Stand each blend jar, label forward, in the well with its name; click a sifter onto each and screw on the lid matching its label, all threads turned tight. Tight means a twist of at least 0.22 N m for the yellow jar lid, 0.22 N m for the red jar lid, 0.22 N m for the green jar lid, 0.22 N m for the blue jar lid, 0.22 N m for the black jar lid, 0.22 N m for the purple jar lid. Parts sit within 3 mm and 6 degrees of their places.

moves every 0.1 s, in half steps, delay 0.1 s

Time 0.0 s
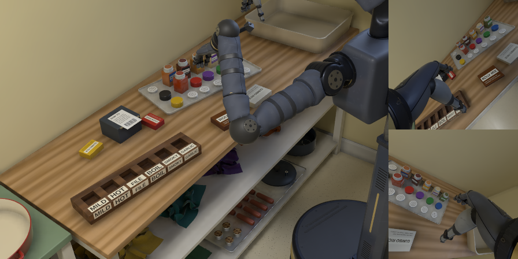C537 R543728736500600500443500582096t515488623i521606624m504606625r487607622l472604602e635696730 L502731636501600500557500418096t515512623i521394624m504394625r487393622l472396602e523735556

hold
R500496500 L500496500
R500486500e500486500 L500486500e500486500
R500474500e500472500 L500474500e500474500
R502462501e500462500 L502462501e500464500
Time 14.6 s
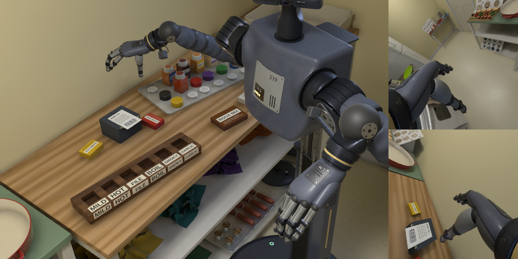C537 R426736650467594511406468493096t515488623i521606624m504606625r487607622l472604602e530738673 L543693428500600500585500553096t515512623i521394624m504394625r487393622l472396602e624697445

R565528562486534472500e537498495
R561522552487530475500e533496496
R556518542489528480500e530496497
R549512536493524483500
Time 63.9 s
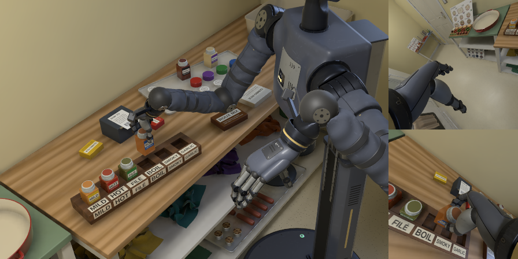C537 R438773595500600501431500573042t515517624i524574625m507575625r490543556l478542551e510758626 L525693448500600500596500528096t515512623i521394624m504394625r487393622l472396602e607697443

R500538481
R501522496
hold
hold
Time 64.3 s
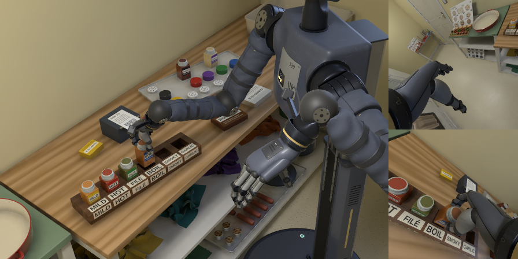C537 R438779592500600500431500573042t515517624i524574625m507575625r490543556l478542551e512759624 L525693448500600500596500528096t515512623i521394624m504394625r487393622l472396602e607697443

hold
R499500502
R499500502
R500498500500502500500
R500498500
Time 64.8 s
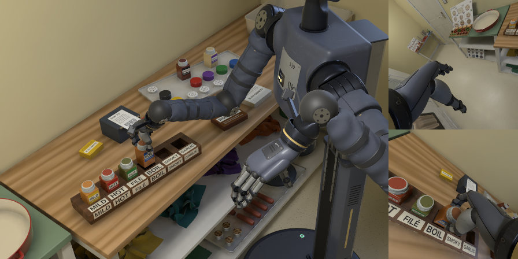C537 R438779592500600500431500573042t515517624i524574625m507575625r490543556l478542551e512759624 L525693448500600500596500528096t515512623i521394624m504394625r487393622l472396602e607697443

hold
hold
R502502501
R501506503500502500500
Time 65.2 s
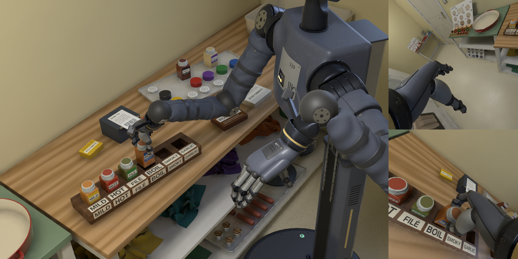C537 R438779592500600500432500573042t515517624i524574625m507575625r490543556l478542551e512759624 L525693448500600500596500528096t515512623i521394624m504394625r487393622l472396602e607697443

R499510502
R500514500
R503524499
R502530501
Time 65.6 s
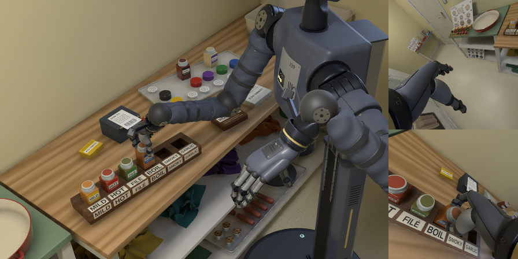C537 R438783592500600500433500574042t515517624i524574625m507575625r490543556l478542551e513760624 L525693448500600500596500528096t515512623i521394624m504394625r487393622l472396602e607697443

R500526500
R500516500
R500508500
hold
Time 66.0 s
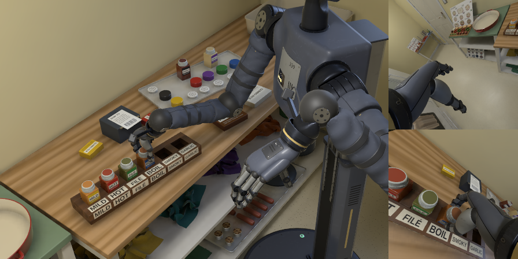C537 R438787592500600500433500574042t515517624i524574625m507575625r490543556l478542551e514760624 L525693448500600500596500528096t515512623i521394624m504394625r487393622l472396602e607697443

hold
R502502501t501515497i499493499m499492498
R502504501t499500500i500499500m500499500
R500502500t500499500i500501500m500501500
R500498500t500498500i500503500m500503500
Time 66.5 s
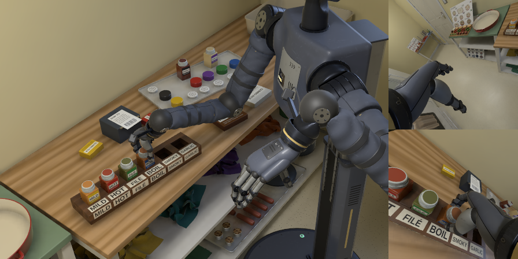C537 R438787592500600500433500574045t515515624i524575625m506575626r490543556l478542551e514760624 L525693448500600500596500528096t515512623i521394624m504394625r487393622l472396602e607697443

R500492500500496500500t500497500i500504500m500504500
R500480500500490500500t500493500i500508500m500508500r500499502l500499501
R501454503500472500500t500489500i500511500m500512500r500496504l500500503e489494530
R499432502500454500500t500492500m500509500r500499505l500499503e484492545
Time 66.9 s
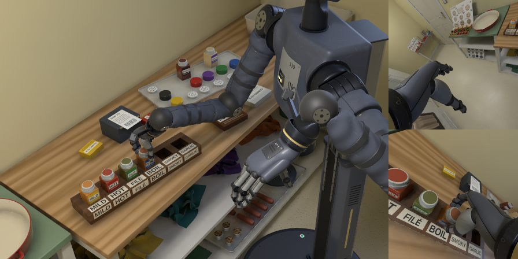C537 R438784592501600500428500569056t515510624i524581625m507582626r490543557l478541552e513760627 L525693448500600500596500528096t515512623i521394624m504394625r487393622l472396602e607697443

R499432502500440500500i500505500r500499503l501498506e483490555
R500442500498430499500r500501504
R500464500498426499500t501500500r500500504l500500503
R499486502500428500500l500500502
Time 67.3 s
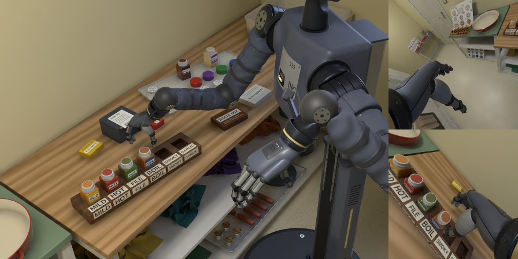C537 R438770592500600500404500528069t515504624i524588625m507588626r490541562l479539558e511758640 L525693448500600500596500528096t515512623i521394624m504394625r487393622l472396602e607697443

R499498502500438500500t500501500r500500502
R500500500498452499500
R500500500498472499500r500499501l501500501
R500500500500488500500r500499501
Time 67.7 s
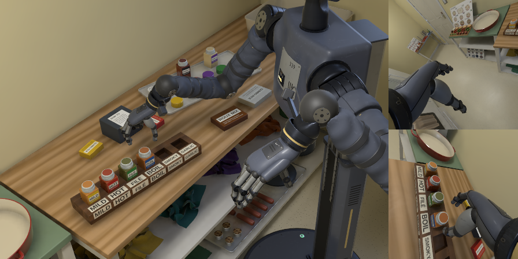C537 R438769592500600500401501486069t515504624i524588625m507589626r490541565l478539559e511756650 L525693448500600500596500528096t515512623i521394624m504394625r487393622l472396602e607697443

hold
hold
hold
B498500496
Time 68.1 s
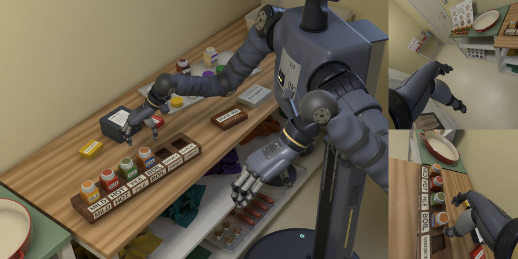C537 R438770592500600500401500483069t515505624i524588625m507589626r490540566l479539560e511756650 L525693448500600500596500528096t515512623i521394624m504394625r487393622l472396602e607697443

B490500483
R501500503 B480501464
R505496506 L505496506 B472501447
R508496509 B467502438
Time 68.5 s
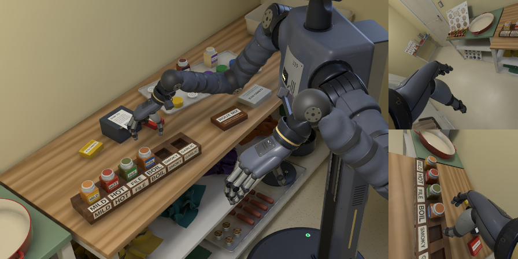C537 R446770607501600501400501493069t515505624i524588625m507589626r490540566l479539560e525756658 L520694456501600501598499519096t515512623i521394624m504394625r487393622l472396602e602697443

R505498506 B466502436
B469502441
B475501454
R497502495500500500500 B483501471
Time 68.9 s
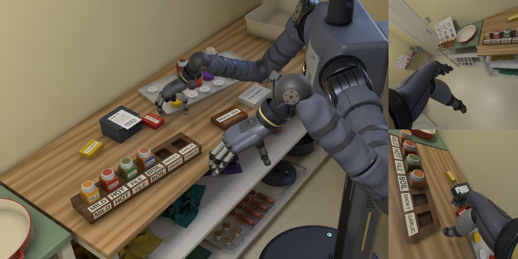C537 R467769634500600500401500510069t515505624i524588625m507589626r490540566l479539560e553756670 L514693472500600500600500502096t515512623i521394624m504394625r487393622l472396602e591697445

B493501488
R495502496 L497502497
hold
hold
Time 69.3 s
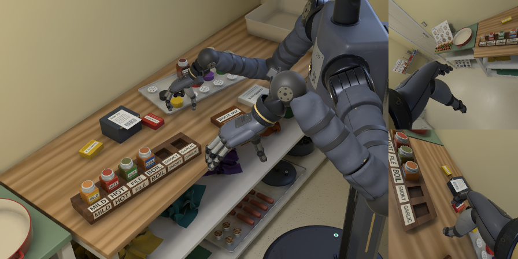C537 R470770637500600500401500512069t515505624i524588625m507589626r490540566l479539560e557756671 L513693474501600500600499500096t515512623i521394624m504394625r487393622l472396602e590697445

R502498501
hold
hold
hold
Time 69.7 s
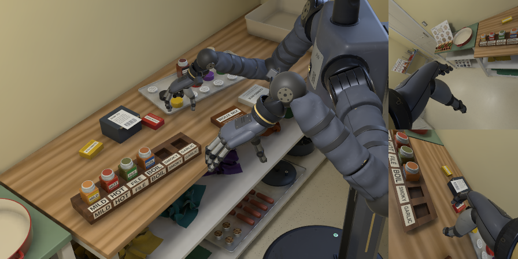C537 R470769636500600500401500512069t515505624i524588625m507589626r490540566l479539560e556756671 L513693474500600500600500500096t515512623i521394624m504394625r487393622l472396602e590697445

hold
R500500506500502500500
R501500517500504500500
R500500540500508500500
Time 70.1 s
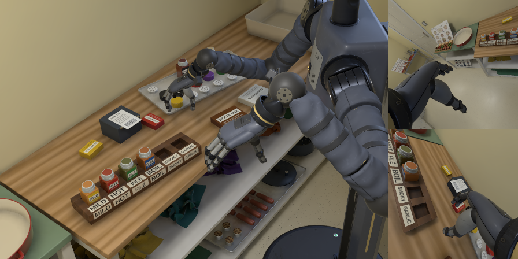C537 R470770638500600500401500513069t515505624i524588625m507589626r490540566l479539560e557756672 L513693473500600500600500500096t515512623i521394624m504394625r487393622l472396602e590697445

R498500566500514500500
R497500591500520500500
R494500607500524500500
R496500614500526500500
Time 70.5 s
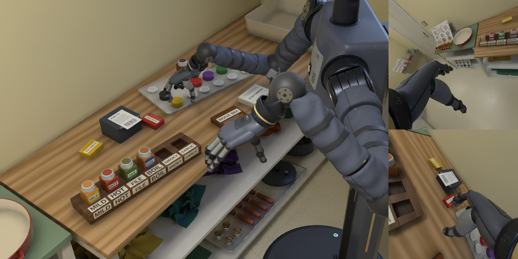C537 R469770657500600500404500527069t515505624i524588625m507589626r490540566l479539560e561754678 L513693473500600500600500500096t515512623i521394624m504394625r487393622l472396602e590697445

R497500616500528500500
R495498616500526500500
R495500616502526501500
R495500616502526501500
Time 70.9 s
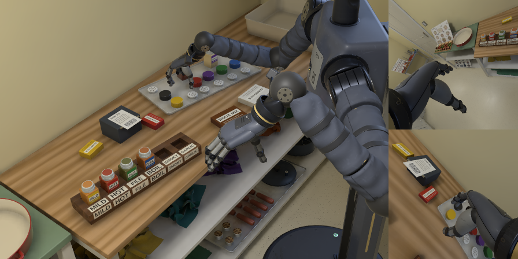C537 R468769682500600500411500546069t515505624i524588625m507589626r490540566l479539560e564751685 L513693473500600500600500500096t515512623i521394624m504394625r487393622l472396602e590697445

R495500616500526500500
R495498616500526500500
R495500616502528501500
R495500616502528501500e490474524
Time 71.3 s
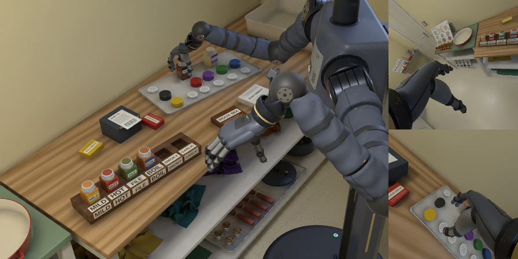C537 R468770708500600499423501563069t515505624i524588625m507589626r490540566l479539560e563746690 L513693474500600500600500500096t515512623i521394624m504394625r487393622l472396602e590697445

R495500616502526501500
R497498616502526501500
R496502614502526501500
R497512606502524501500
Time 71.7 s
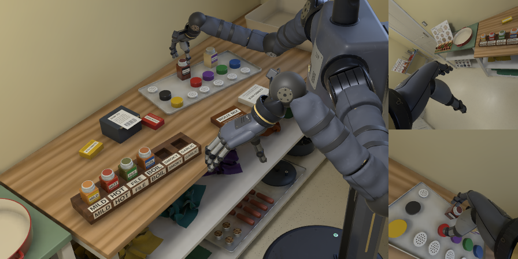C537 R467770734500600500437500577069t515505624i524588625m507589626r490540566l479539560e559740695 L513693474500600500600500500096t515512623i521394624m504394625r487393622l472396602e590697445

R496526593502522501500
R496542568502516501500
R498548541502510501500
R499538516
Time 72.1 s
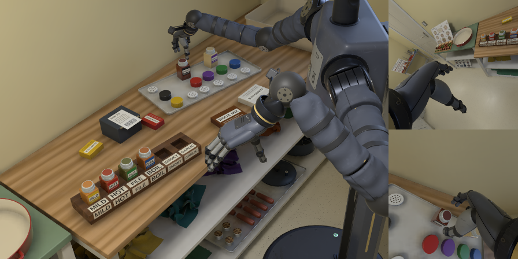C537 R467778749500600499447501585069t515505624i524588625m507589626r490540566l479539560e553736695 L513693474500600500600500500096t515512623i521394624m504394625r487393622l472396602e590697445

R499520504
R501508498
R501504498
hold
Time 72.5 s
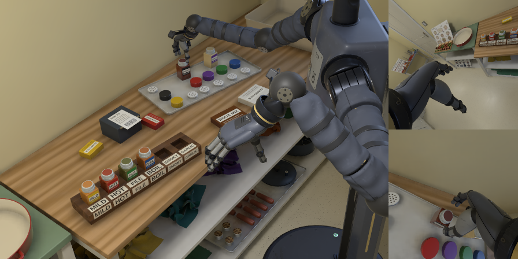C537 R467781750500600500447500585069t515505624i524588625m507589626r490540566l479539560e553736695 L513693473500600500600500500096t515512623i521394624m504394625r487393622l472396602e590697445

hold
hold
R500510500t500505500i500495500m500495500
R500524500
R499538497499498497500t500505500i500495500m500495500
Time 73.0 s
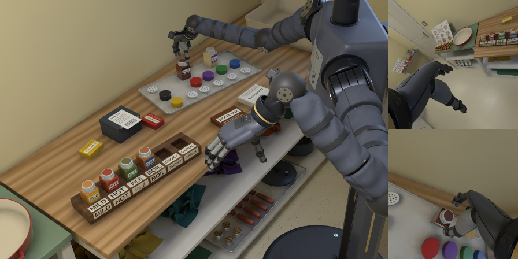C537 R467782750500600500447500585064t515507624i524586625m507586626r490540566l479539560e553737694 L513693473500600500600500500096t515512623i521394624m504394625r487393622l472396602e590697445

R499542497t500504500i500495500m500495500
R500534500500500500500t500504500i500495500m500495500
R501522503t500504500i500495500m500495500
R502510501t500504500i500495500m500494500
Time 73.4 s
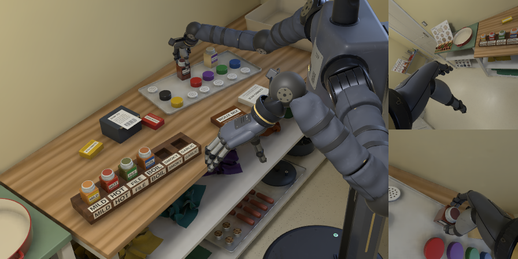C537 R467790750501600500447501585053t515512624i524580625m507580626r490540566l479539560e551737692 L513693474500600500600500500096t515512623i521394624m504394625r487393622l472396602e590697445

Rt500504500i500495500m500494500
Rt500504500i500495500m500494500
R500500500t500499500i500495500m500499500
Rt501510499m500495498r500500499l500500499
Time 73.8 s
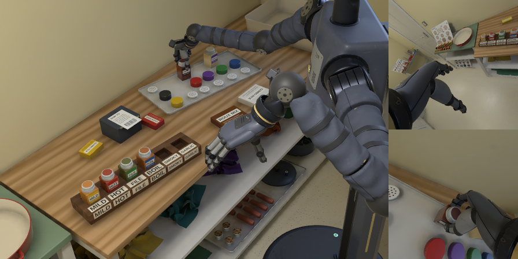C537 R467791750501600500447501585045t515514625i524575626m507575626r490540566l479539560e551737692 L513693474500600500600500500096t515512623i521394624m504394625r487393622l472396602e590697445

Rt501522496i499492498m499491496r500500497l500500497
Rt502531493i498488497m499487496
Ri498487497m499487496r500500497l501500497
R500498500t503530493i499485497m500485496r500500497l501501498
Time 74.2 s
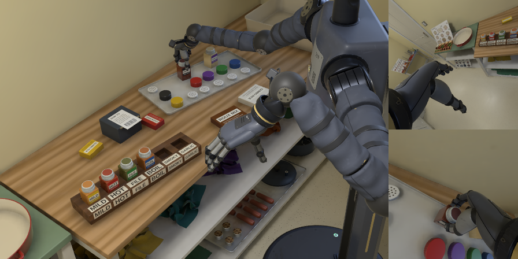C537 R467791750501600500447501585042t515517624i523574625m506574625r490540563l479539557e551737692 L513693474500600500600500500096t515512623i521394624m504394625r487393622l472396602e590697445

R501490498l501501498
R499478491r500500497l500500498
R496454472500498500500
R496434446t502530492r500501497l500500498
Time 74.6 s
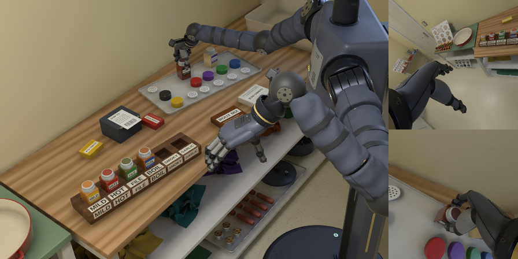C537 R467788748501600500447501585042t515517624i524574625m507574625r490540560l479540554e553738693 L513693474500600500600500500096t515512623i521394624m504394625r487393622l472396602e590697445

R493440416500496500500
R491462393500496500500
R489482379500496500500r499501498l500501498e510530474
R488492377500496500500
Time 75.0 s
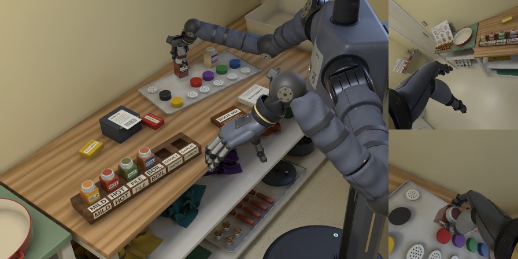C537 R465777729500600500444500583042t515517624i524574625m507574626r490541557l479540553e556744689 L513693473500600500600500500096t515512623i521394624m504394625r487393622l472396602e590697445

R488498377498494499500
R488500377498494499500r500502499l500501499
R489500375500496500500
R489500375500496500500
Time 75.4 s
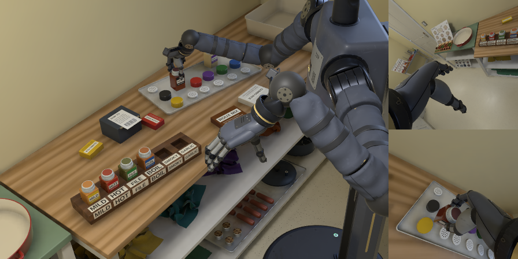C537 R462777702500600500441500581042t515517624i524574625m507574626r490543556l478542551e554750679 L513693474500600500600500500096t515512623i521394624m504394625r487393622l472396602e590697445

R488498377500496500500
R489498379498494499500e477512451
R490498377498494499500e476510449
R489498379500496500500e474508442
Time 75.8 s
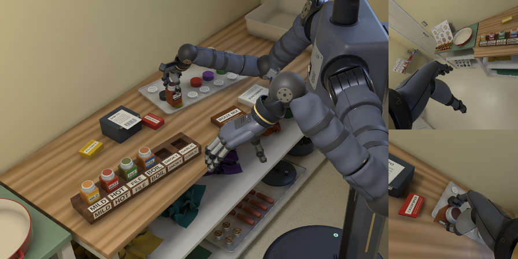C537 R459777675500600500439500579042t515517624i524574625m507574626r490543555l478542551e550754668 L513693473500600500600500500096t515512623i521394624m504394625r487393622l472396602e590697445

R488500377500496500500e473506437
R488498377500494500500
R490498377
R489498379498496499500
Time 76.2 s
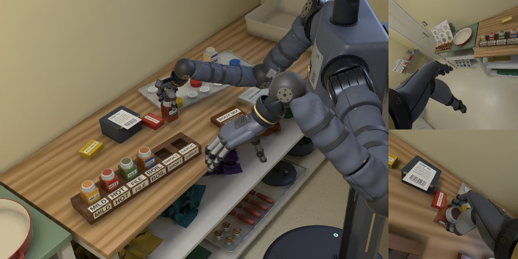C537 R456778651500600500436500577042t515517624i524574625m507574626r490543555l478542551e545754657 L513693473500600500600500500096t515512623i521394624m504394625r487393622l472396602e590697445

R489500379498494499500
R489498379500494500500
R489498386500496500500e474480435
R490498396500496500500e467472456
